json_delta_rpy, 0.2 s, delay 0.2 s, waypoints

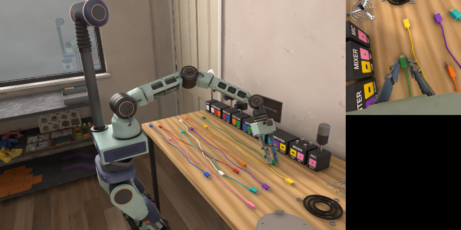R 620 -373 26, -2 -49 -87, -100 4 0, 29. Base. Camera -215 -1141 685, 37 85 -36, 90 -42 -6

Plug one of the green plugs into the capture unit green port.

{"arm": {"position": {"x": -0.1, "y": -0.1, "z": -4.8}, "rotation": {"roll": 0.0, "pitch": -0.1, "yaw": 0.1}, "grip": 0.14}, "base": {"forward": 0.1, "left": 0.1, "turn_left": 0.0}}
